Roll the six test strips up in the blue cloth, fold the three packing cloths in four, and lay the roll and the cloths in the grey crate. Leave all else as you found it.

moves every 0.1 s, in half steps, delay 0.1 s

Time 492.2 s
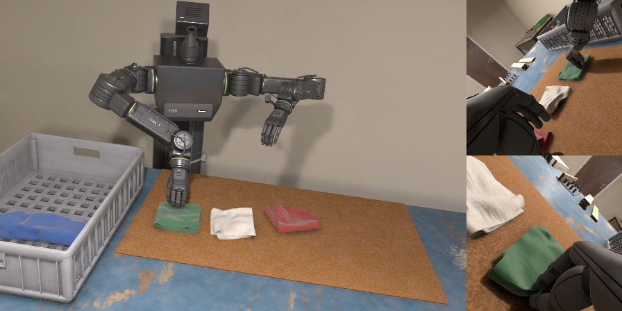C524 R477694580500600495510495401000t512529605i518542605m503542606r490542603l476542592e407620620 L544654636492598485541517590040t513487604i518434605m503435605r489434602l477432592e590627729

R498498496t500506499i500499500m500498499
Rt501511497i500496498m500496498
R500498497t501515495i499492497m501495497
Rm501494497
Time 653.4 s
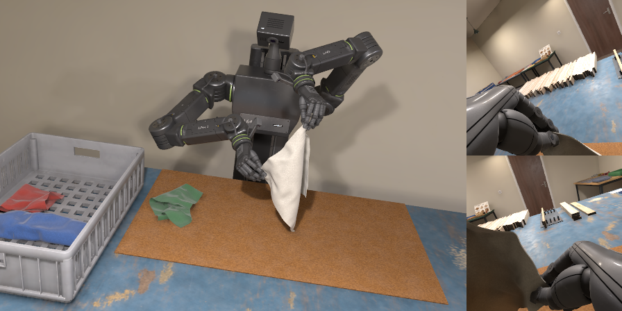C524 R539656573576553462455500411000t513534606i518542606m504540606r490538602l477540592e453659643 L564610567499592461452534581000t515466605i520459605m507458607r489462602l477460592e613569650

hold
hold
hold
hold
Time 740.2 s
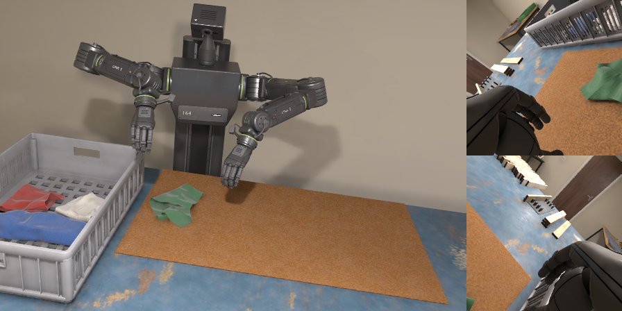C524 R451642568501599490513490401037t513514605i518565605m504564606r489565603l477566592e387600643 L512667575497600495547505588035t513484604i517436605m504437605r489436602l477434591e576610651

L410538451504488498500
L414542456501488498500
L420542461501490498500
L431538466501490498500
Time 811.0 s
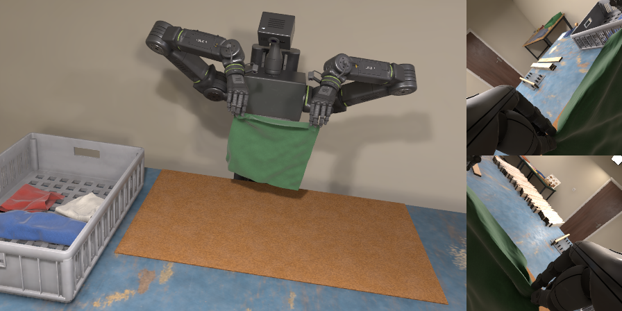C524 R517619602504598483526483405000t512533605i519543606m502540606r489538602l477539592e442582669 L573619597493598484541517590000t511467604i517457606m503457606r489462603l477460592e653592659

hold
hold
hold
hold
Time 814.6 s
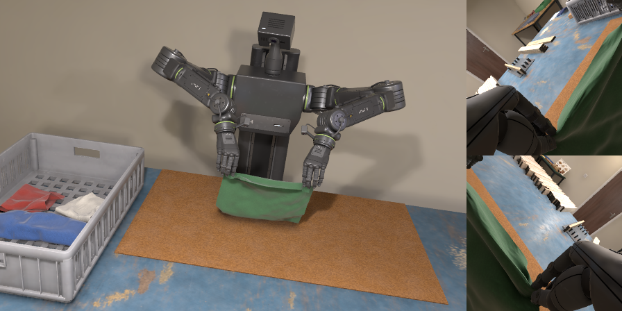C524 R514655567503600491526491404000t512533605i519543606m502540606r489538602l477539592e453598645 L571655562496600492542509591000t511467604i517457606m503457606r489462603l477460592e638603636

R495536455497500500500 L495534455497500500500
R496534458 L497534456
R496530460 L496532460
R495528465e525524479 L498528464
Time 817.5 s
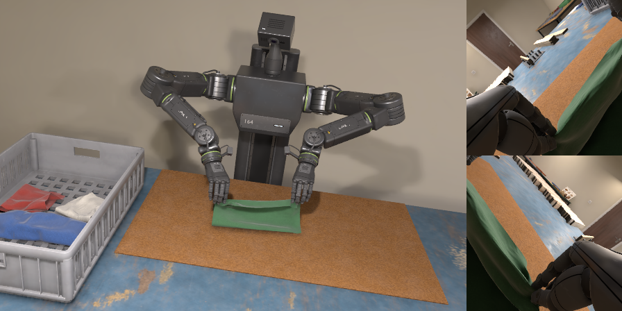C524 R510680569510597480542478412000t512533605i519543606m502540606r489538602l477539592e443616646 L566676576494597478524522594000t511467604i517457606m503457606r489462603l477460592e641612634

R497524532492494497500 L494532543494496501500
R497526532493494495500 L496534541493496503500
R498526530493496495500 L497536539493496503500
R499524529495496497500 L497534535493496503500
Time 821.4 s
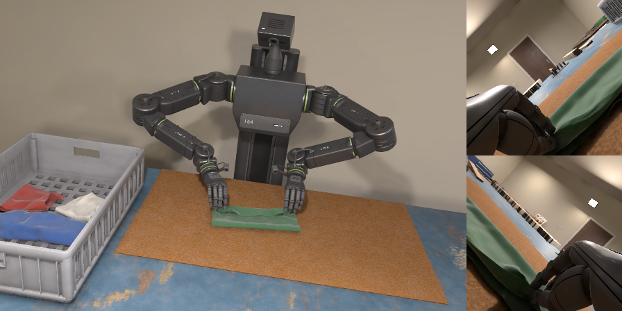C524 R510692580521585452534447422000t513534604i519545606m502544605r489547604l475547593e431646658 L563691588493585448511553584001t511467603i518455606m503453605r488453604l475452593e638634630

R499494504t500486500i498513499m501513499r502509498 Lt500514501i500487500m500488500r502491498l503491499e517534514
R498492506i499505500r502504498l501505499 L501494506t500505500l502495499e519542518
Ri499502500r501501499 L501494506i500498500e518544520
R498494506r500501500 L501494506e516540519
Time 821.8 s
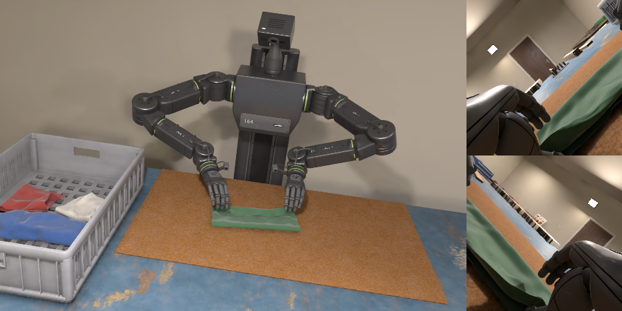C524 R510691581521585452534447422039t513513604i518566606m503565605r489565602l476565592e431645659 L563691588493585448511553584040t512487605i518435606m504435605r489434603l477434592e640638632

R499494504 L501494506e513540519
R499494504m500499500l500501500 L501494506e512536518
R499494504 L501494506e510534517
R498494506 L501494506e508532516
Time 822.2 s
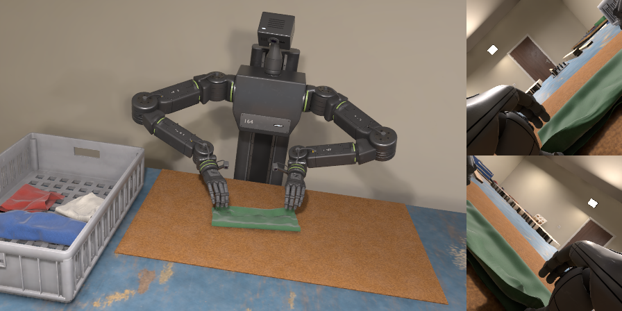C524 R510690582521585452534447422041t513512604i517566606m503566605r490566602l477567592e431644659 L564690589493585448511553584040t513487604i518435605m504434606r489434602l477433592e643645635

R498494506 L502494504e506532516
R498492506 L501494506e507532517
L501494506e506530516
R500494503 L501494506e504522512
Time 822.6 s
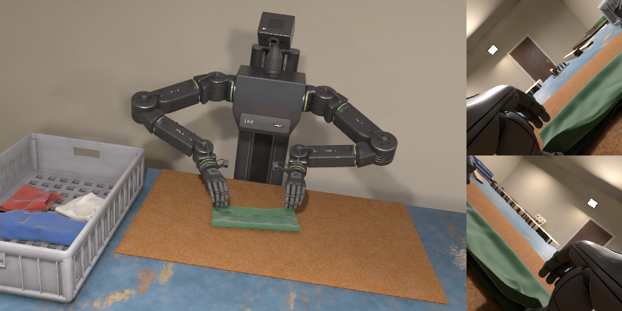C524 R509689582521585452534447422040t513512604i517566606m503565605r490566602l477568592e430644660 L564689590493585448511553584040t513487604i518435605m504434606r489434602l477433592e644650638

R500494503 L500494503e503518510
hold
R500496503
L502498501
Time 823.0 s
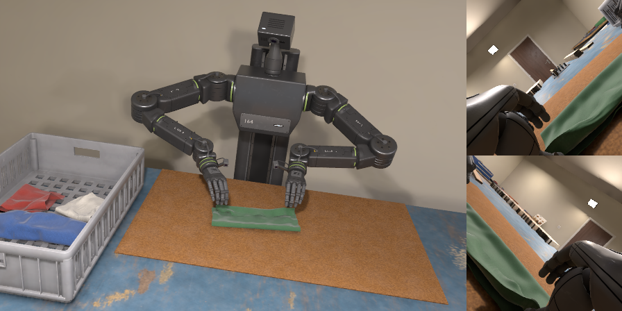C524 R509688582521585452534447422040t513512604i517566606m503565605r490566602l477568592e430643660 L564688590493585448511553584040t513487604i518435605m504434606r489434602l477433592e645654640

hold
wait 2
L499498502e500532514
Le498560530
Le495586545
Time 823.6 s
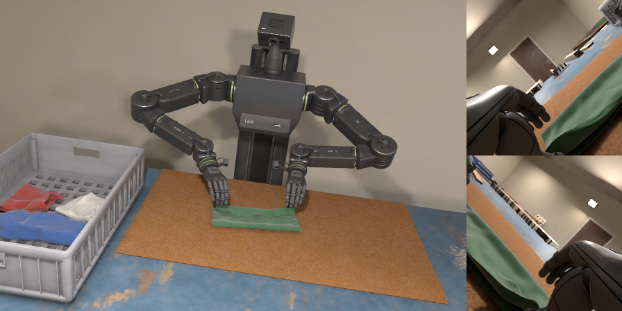C524 R509688582521585452534447422040t513512604i517566606m503565605r490566602l477568592e430643660 L564688590493585448511553584040t513487604i518435605m504434606r489434602l477433592e645655641

Le489592554
Le481594558
L500500503498500499500e473594562
L500500503e464594565
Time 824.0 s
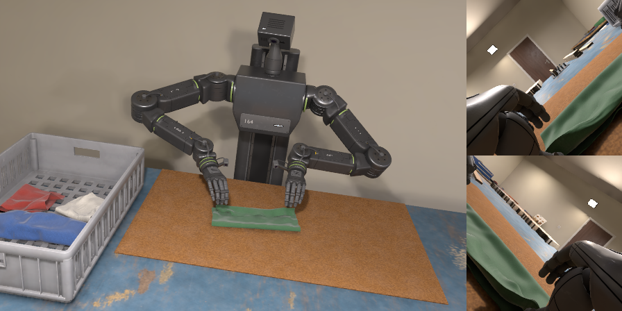C524 R509688582521585452534447422040t513512604i517566606m503565605r490566602l477568592e430643660 L564688590493585448511552584040t513487604i518435605m504434606r489434602l477433592e644670649

Le453594570
Le442594572
Le430592575
Le416586578
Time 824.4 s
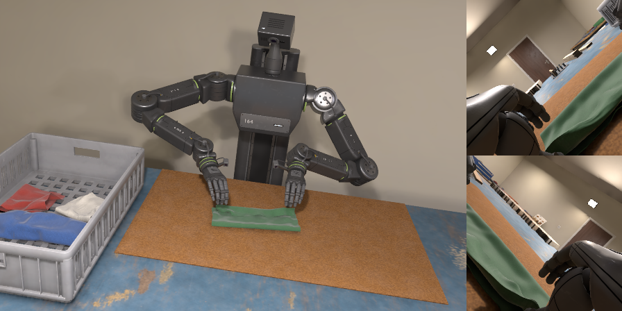C524 R509688582521585452534447422040t513512604i517566606m503565605r490566602l477568592e430643660 L564688590493585448512552584040t513487604i518435605m504434606r489434602l477433592e637686660

Le402580580
R500498503500502500500 Le395566575
R500494503506504502500 L504496501506498499500e417542544
R499490504512508504500 L506492502511498498500e449518506
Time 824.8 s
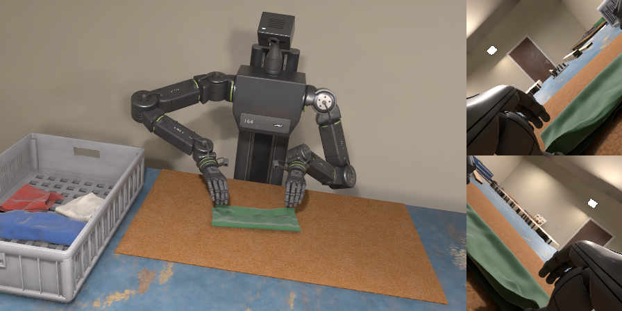C524 R509688582521585452534447422040t513512604i517566606m503565605r490566602l477568592e430643660 L564688590493585448512553584040t513487604i518435605m504434606r489434602l477433592e622700674

R501484506518510506500 L506484502518496498500e456506479
R501482508524514507500 L504478501521496498500e374522501
R499480509526514508500 L504478501521496498500e274522539
R497482510526514508500 L504490505517498497500e281512550
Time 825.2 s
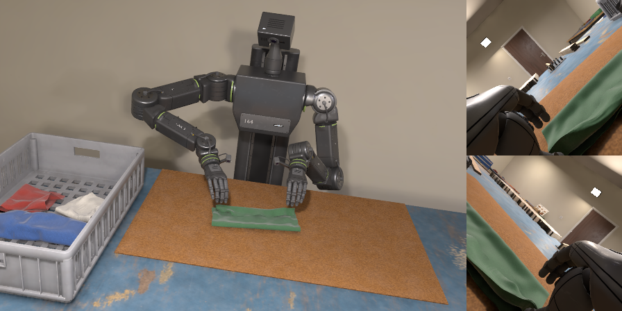C524 R509686583516590459531455416040t513512604i517566606m503565605r490566602l477568592e431639657 L565686590494589456510545589040t513487604i518435605m504434606r489434602l477433592e610703675

R499486509520510507500 Le363496535
L504502505504500498500
hold
hold
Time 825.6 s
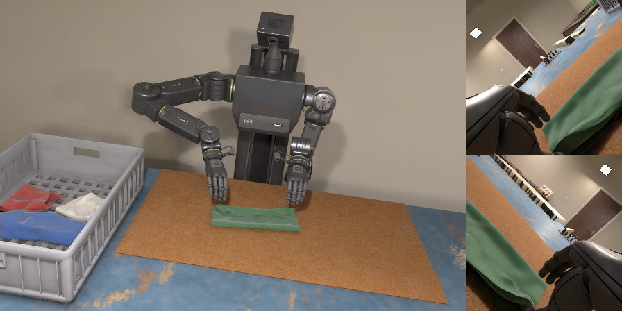C524 R508684585511595469526467409040t513512604i517566606m503565605r490566602l477568592e433633654 L565685591496593462510538592040t513487604i518435605m504434606r490434602l477433592e582704681

hold
hold
R500498503
hold
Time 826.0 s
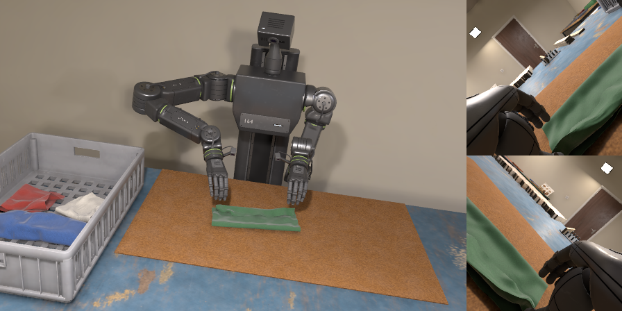C524 R509684585510595470526468409040t513512604i517566606m503565605r490566602l477568592e433633654 L565685591495593463510538592040t513487604i518435605m504434606r490434602l477433592e582704681

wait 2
R500496503503502502500 L502498501499506502500e516502494
R499492504508506503500 L506496499497512505500e536504491
R500488507514508505500 L508492499493520507500e564506486
R499486509518510506500 L510490497491526509500e583504483
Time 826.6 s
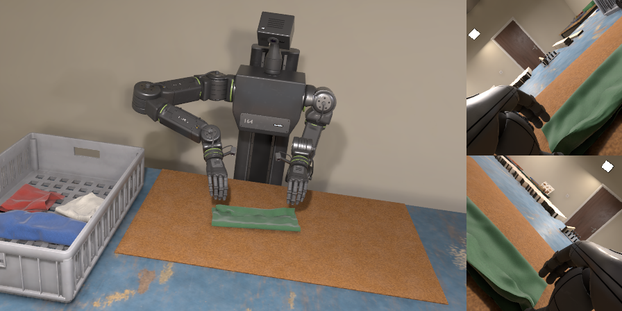C524 R508684585509595471525470408040t513512604i517566606m503565605r490566602l477568592e433632654 L565685591494592462513538591040t513487604i518435605m504434606r490434602l477433592e584705681

R499486509520512507500 L510490497491528509500e593500483
R499486509518510506500 L510490497493526510500e593496483
R500488507514508505500 L508492499494520508500e578492487
R499492504509506504500 L506494499497516505500e560492488
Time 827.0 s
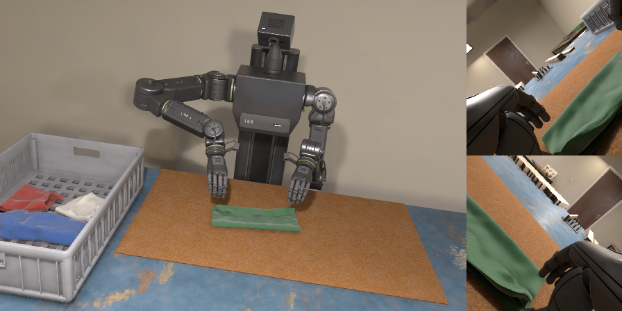C524 R508682587505598481520481404040t513512604i517566606m503565605r490566602l477568592e435628652 L566683590483590460524543587040t513487604i518435605m504434606r490434602l477433592e599705678

hold
R499498502503502502500 L503498500499504502500
R500498503 L502500501
R500498503
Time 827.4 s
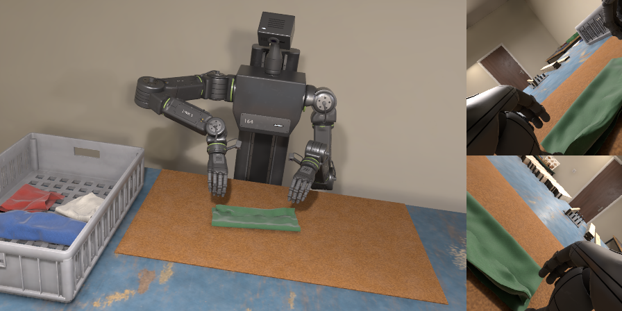C524 R507681587502599485518485403040t513512604i517566606m503565605r490566602l477568592e436626651 L567683589479589460529545584040t513487604i518435605m504434606r490434602l477433592e607704677

hold
hold
hold
Le533492489
L500498500e586476475
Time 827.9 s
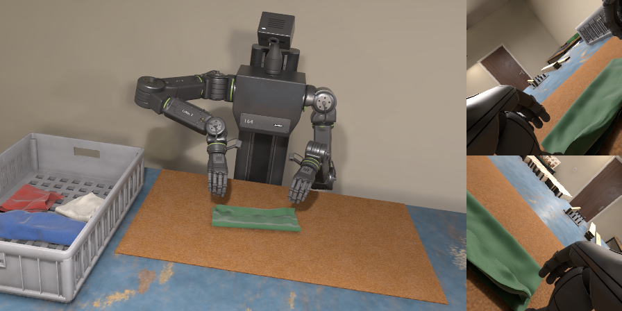C524 R507681587502599486518486403040t513512604i517566606m503565605r490566602l477568592e436626651 L567683589478589459529546584040t513487604i518435605m504434606r490434602l477433592e607704677

Le631452460
L502498501e647432452
Le642416448
Le629404446
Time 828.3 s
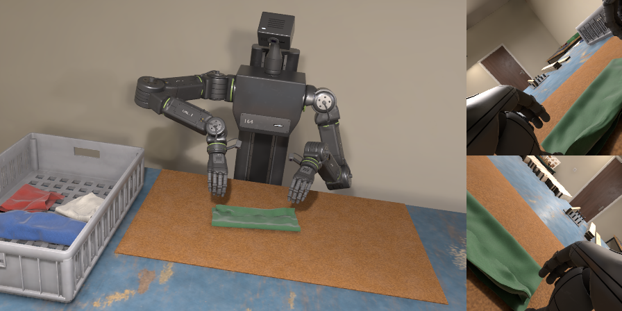C524 R507681587502599486518486403040t513512604i517566606m503565605r490566602l477568592e436626651 L566683589479589459529546584040t513487604i518435605m504434606r490434602l477433592e624698672

L500500503e611394447
Le593390448
Le577390449
Le561392452
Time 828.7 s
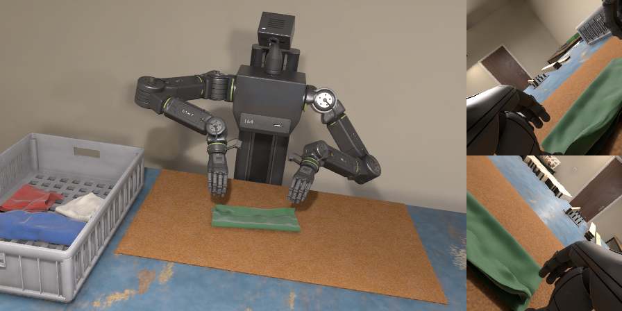C524 R508681587502599486518486403040t513512604i517566606m503565605r490566602l477568592e436626651 L566683589479589459529546584040t513487604i518435605m504434606r490434602l477433592e644681663

Le548396456
Le536400459
Le527404462
Le518408464
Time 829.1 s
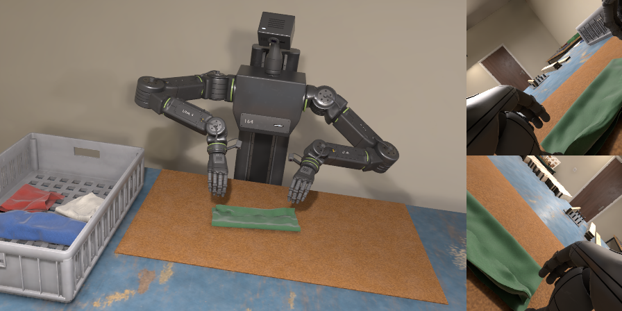C524 R508681587502599486518486403040t513512604i517566606m503565605r490566602l477568592e436626651 L566683589479589459529546584040t513487604i518435605m504434606r490434602l477433592e653663655

Le511412466
Le503418468
Le498420469
Le495416469
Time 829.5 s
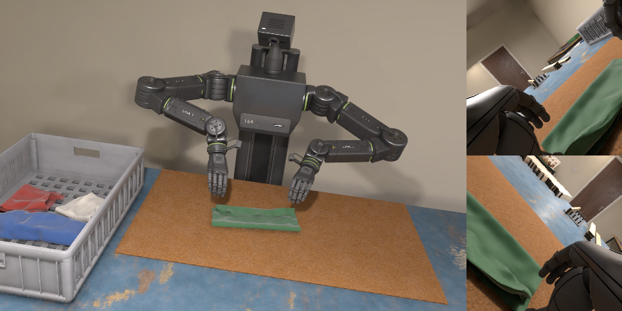C524 R508681587502599486518486403040t513512604i517566606m503565605r490566602l477568592e436626651 L567683589478589459529546584040t513487604i518435605m504434606r490434602l477433592e655648649

Le494422474
L502498501
hold
hold
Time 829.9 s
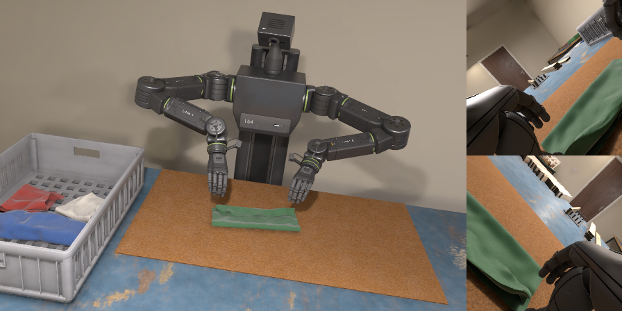C524 R508681587502599486518486403040t513512604i517566606m503565605r490566602l477568592e436626651 L567683589478589459529546584040t513487604i518435605m504434606r490434602l477433592e655636645

hold
R500500497504500501500 L499498502505498496500
R500500493512502501500 L497498500512496494500
R499500487518502503500 L496496499519494491500
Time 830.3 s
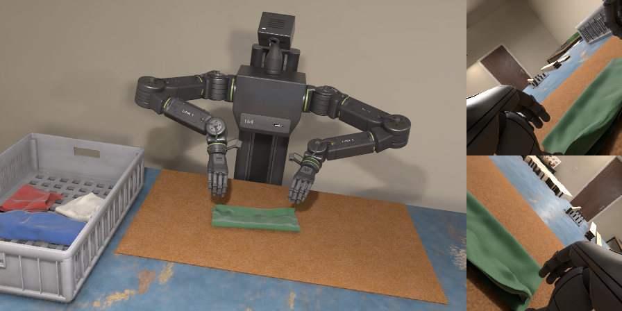C524 R508681587502599487518487402040t513512604i517566606m503565605r490566602l477568592e436626651 L567683589479590461529544585040t513487604i518435605m504434606r490434602l477433592e654635644

R500500483522504503500 L496496499525492489500
R501500481527504504500e517492483 L496494499528492488500e474462472
R503500482528504505500e531486473 L496494499529490486500
R503500482528504505500e534482473 L496494499529490486500
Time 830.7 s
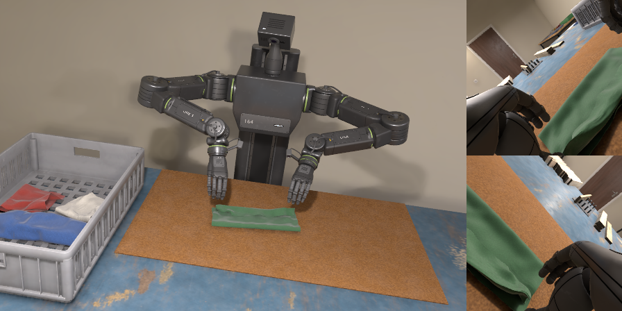C524 R507682584500600501516501401040t513512604i517566606m503565605r490566602l477568592e439624648 L566683589487595473527529592040t513487604i518435605m504434606r490434602l477433592e651631641

R501500481527504504500 L496494499526490487500
R500500483524504505500 L496496499525492489500
R500500486519502504500 L496496499523492489500
R501500491515502503500 L496496499519494491500
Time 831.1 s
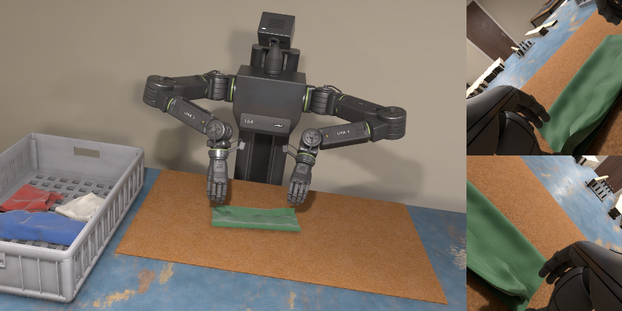C524 R508682581497599517514517402040t513512604i517566606m503565605r490566602l477568592e445622643 L566682589495599489524512596040t513487604i518435605m504434606r490434602l477433592e646625636

R502500494512502501500 L497496500515496493500
hold
R500498500
hold
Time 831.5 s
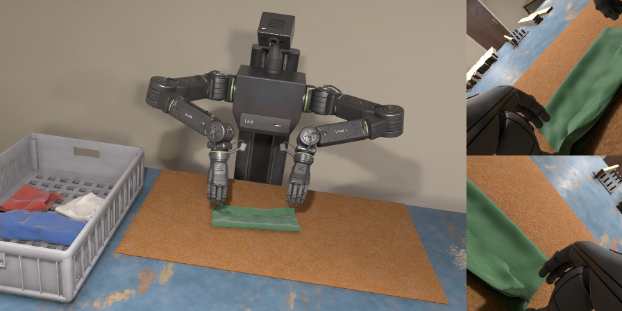C524 R508682580497597524513524404040t513512604i517566606m503565605r490566602l477568592e448622641 L566682589499600497522503598040t513487604i518435605m504434606r490434602l477433592e643622634

hold
R500508503 L500510500503496500500
R502518504 L500520500506494499500
R504530505 L500532500510490497500
R504536505 L500536500511490498500
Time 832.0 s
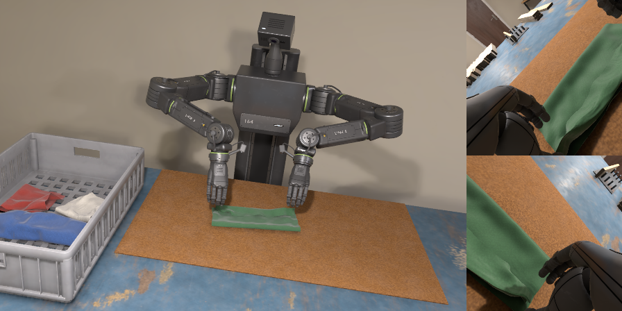C524 R508684580497597524512524404040t513512604i517566606m503565605r490566602l477568592e448622641 L566684589499600499519501598040t513487604i518435605m504434606r490434602l477433592e642623633

R504538508 L500536500511490498500
R504534508 L500536500511490498500
R503528507 L500528500508492499500
R501522506 L500522500508494499500
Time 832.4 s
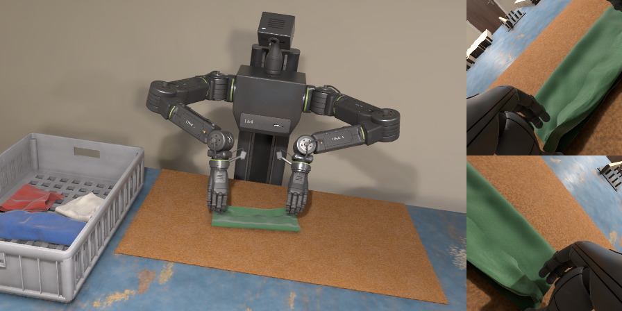C524 R509690581497597524513524404040t513512604i517566606m503565605r490566602l477568592e449626640 L566690589501600506513494599040t513487604i518435605m504434606r490434602l477433592e640626631

hold
L499506502503498500500
R500500503 L499500502
hold
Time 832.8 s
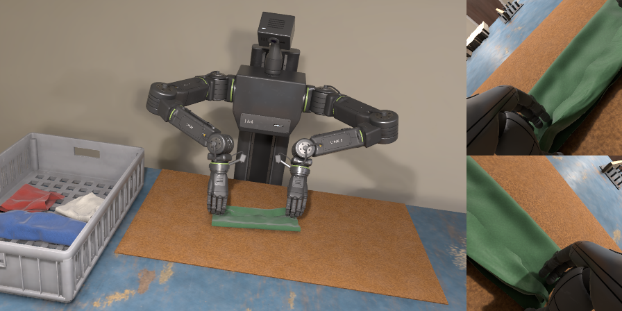C524 R509692582497597523513524404040t513512604i517566606m503565605r490566602l477568592e449627640 L566693589501600509511491599040t513487604i518435605m504434606r490434602l477433592e638627630

hold
Rt500505500i500494499m500496500r500495500l500495500 Lt500495500i500505500m500506499r500505500l500505500
R500500503
Rt500505500i500494500m500496501r500495500l500495500 Lt500495500i500505500m500505500r500505500l500505500
Rt500504500i500496500m500496500r500495500l500495500 L500498503t500496500i500505500m500504500r500506500l500505500
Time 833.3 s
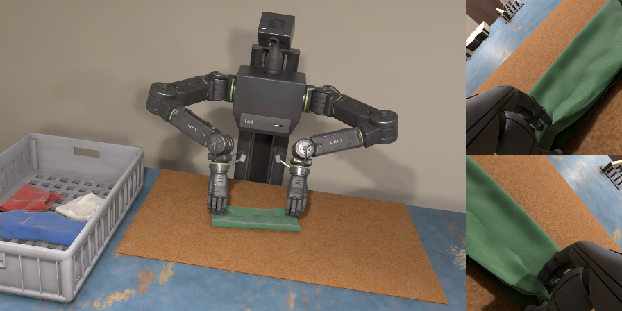C524 R509693582497597523513524404032t513516604i517561605m503562605r490562602l477563592e449627640 L566693589501600509511491599031t513483604i518439605m504439605r490438602l477437592e638627630

Rt500504500i500496500m500495500r500495500l500495500 Lt500496500i500505500m500504500r500506500l500505500
Rt500504500i501495500m500495500r500495500l500495500 Lt500496500i500505500m500505500r500506500l500505500
Rt500504500i501495500m500495500r500495500l500495500 Lt500496500i500505500m500504500r500506500l500505500
Rt500504500i500495500m500495500r500495500l501495500 Lt500496500i500505500m500504500r500506500l500505500
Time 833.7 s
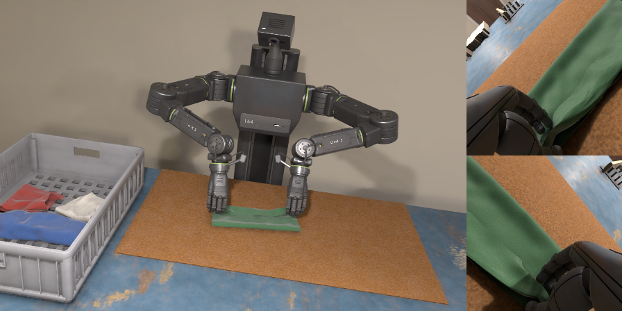C524 R509693582497597523513524404022t513521604i518555605m503556605r490556602l476558592e449627640 L566693589501600509511491599021t513479604i518445605m504444605r490445603l477443592e638627630

Rt500504500i500495500m500495500r500495500l501495500 Lt500496500i500505500m500505500r500506500l500505500
Rt500504500i500495500m500495500r500495500l500495500 Lt500496500i500505500m500505500r500506500l500505500
Rt500505500i500495500m500495500r500495500l500495500 Lt500496500i500505500m500505500r500506500l500505500
Rt500505500i500495500m500495500r500495500l500495500 Lt500496500i500505500m500505500r500506499l500505500
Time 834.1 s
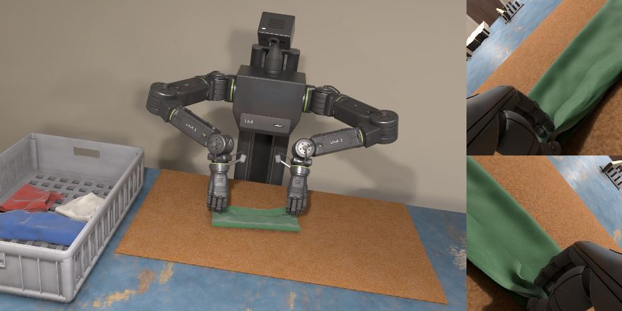C524 R509693582497597523513524404012t513525605i518549605m503550605r490550602l477551592e449627640 L566693589501600509511491599011t513474604i518451605m504450605r489452603l477449592e638627630

Rt500505500i500495500m500495500r500494500l500495500 Lt500496500i500505500m500505500r500506499l500505500
Rt500505500i500494500m500495500r500494500l500495500 Lt500495500i500506500m500505500r500506500l500505500
Rt500505500i500494499m500495500r500494500l500495500 Lt500495500i500506499m500505500r500505500l500505500
Rt500505500i500493498m500495500r500494500l500495500 Lt500495500i500506499m500505500l500506500
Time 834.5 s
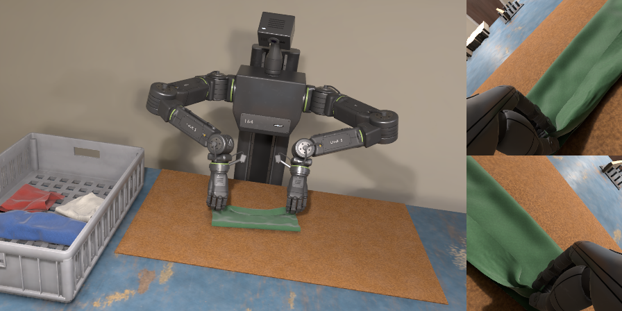C524 R509693582497597523513524404001t513531605i518544606m503544605r489543603l477545592e449627640 L566693589501600509511491599001t513470605i518456606m504456605r489460602l477455592e638627630

Rt500507499m500494499l500496500 Lt500494500m500506500
Rt500508499m500495499 Lt500492499
Rt500508498i499497499m501498499 Lt500491497i499505498m500503498
Rt500513496i498494498m501497498 Lt501486495i499507497m500504497
Rm501496498
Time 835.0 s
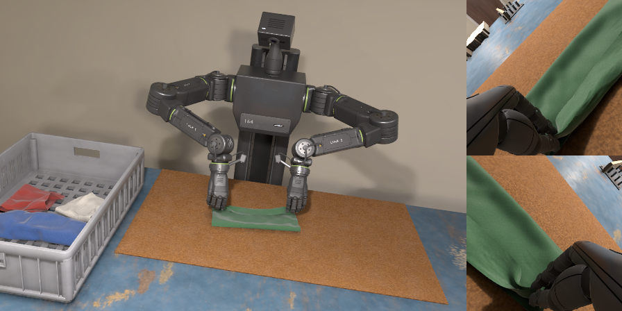C524 R509693582497597523513524404000t513531606i519543606m503541606r489538603l476540592e449627640 L566693589501600509511491599000t513470606i518459605m503459607r489462602l477460592e638627630

Ri499493497
R500500503t501513496
R499500504
R499502504
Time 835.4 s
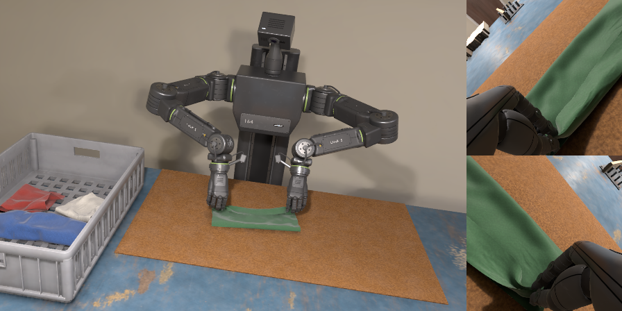C524 R509693582497597523513524404000t513532606i518543606m503541606r489538603l476540592e449627640 L566693589501600509511491599000t513470606i519460605m503460605r489462602l477461592e638627630

L499498504
hold
R500500503
hold
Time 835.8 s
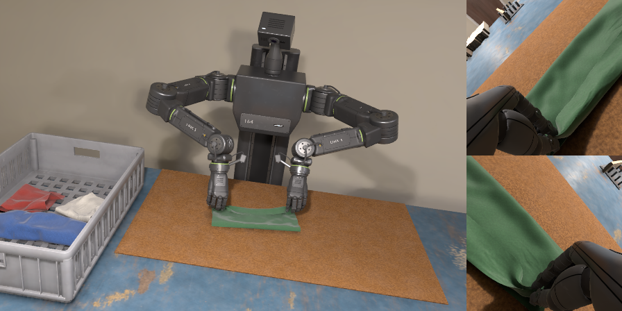C524 R509693582497597523513524404000t513532606i518543606m503541606r489538603l476540592e449627640 L566693589501600509511491599000t513470606i519460605m503460605r489462602l477461592e638627630

R499500504 L500500503
hold
L500498503
R500498503 L500496503
R500498503
L499496504
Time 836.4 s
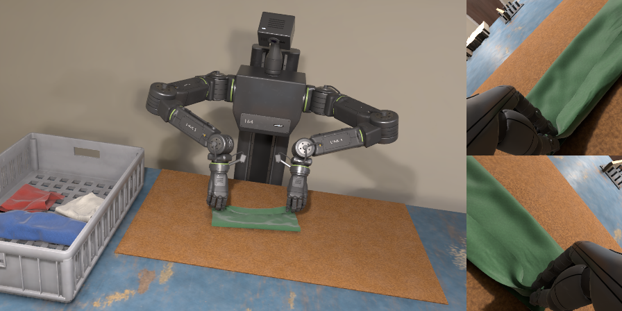C524 R509693582497597523512524404000t513532606i518543606m503541606r489538603l476540592e448627640 L566693589501600509511491599000t513470606i519460605m503460605r489462602l477461592e639627630

R500498503 L499496504
L499494502
hold
R500496503
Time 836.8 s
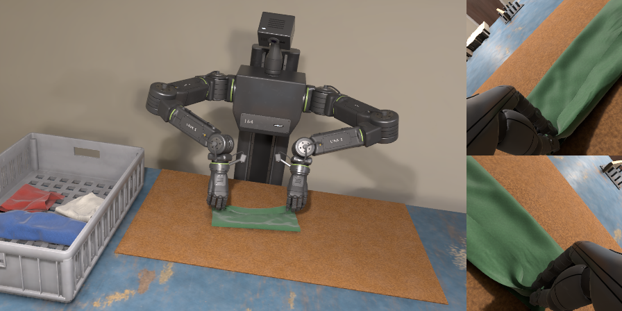C524 R509693582497597523513524404000t513532606i518543606m503541606r489538603l476540592e448627640 L566692589501600509511491599000t513470606i519460605m503460605r489462602l477461592e639627631

L500496503
hold
hold
hold
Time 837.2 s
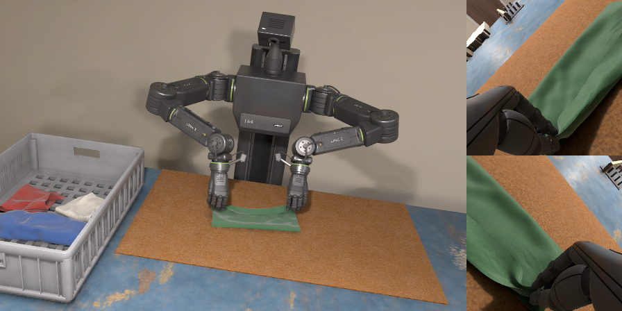C524 R509692583497597523513524404000t513532606i518543606m503541606r489538603l476540592e448627640 L566691589501600509511491599000t513470606i519460605m503460605r489462602l477461592e639626631

hold
R498500506491496499500t501516494i499491496m500494497 L499500504493502500500t501482494i498508497m501505498e500496500
R497500510482494497500t501517494i499490497 L501502508486506502500t501481494
R498500513473492496500 L501502513480510503500
R498500516470490494500e469508522 L501504516479512505500i498509496
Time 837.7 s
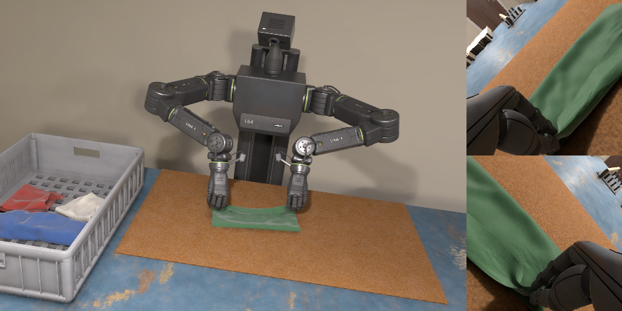C524 R509693583497598517515518403000t513532606i519543606m502541606r489538603l476540592e447627641 L566692590500600504513496599000t513469606i518459605m503460606r489462602l477461592e639626631

R498502516469490492500e467508526 L501504516479512505500
R497502515470490491500 L501504513479512505500
R497504515471490492500 L501504513479510505500
R498502513470490494500 L501504513478510504500
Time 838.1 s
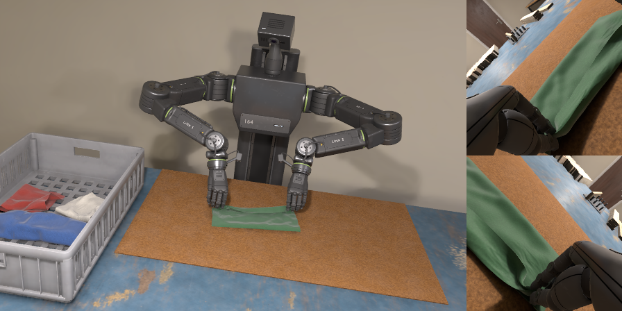C524 R509693585501600499521499402000t513532606i519543606m502541606r489538603l476540592e441629646 L566693592497600492520509598000t512469606i517458606m503460606r489462602l477461592e643629633

R500502514470490494500 L502504514478512504500
R500502514470490494500 L502504514478512504500
R500502514473490493500 L501506513481510506500
R498502513475492494500 L500504510484508506500
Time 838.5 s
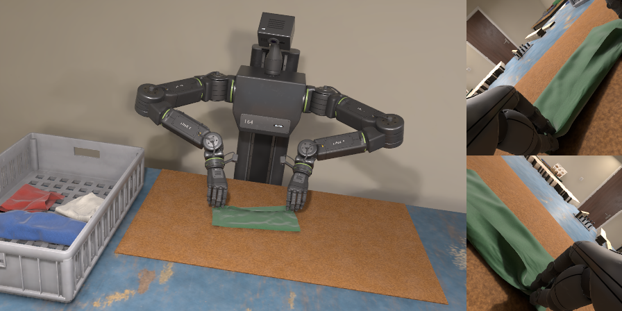C524 R509693586505598482526481405000t513532606i519543606m502541606r489538603l476540592e436633650 L566693593494598479526522594000t512469606i517458606m503460606r489462602l477461592e646632636

R499502509483494496500
hold
hold
hold
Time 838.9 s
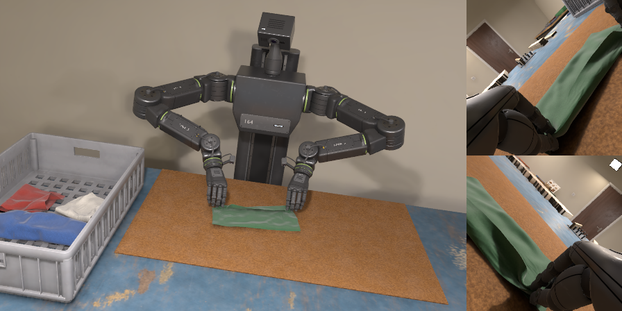C524 R509694587508596473529472409000t513532606i519543606m502541606r489538603l476540592e433637654 L566694594491596474528528592000t512469606i517458606m503460606r489462602l477461592e648634638

L500500503498500499500
hold
Rt501518493 Lt502481493i500511495
R500492497502500501500t501519493i497489496m502494497 L501492496503500500500t502480492i500512495m501506497
R501482491503500502500 L500480490e498478496
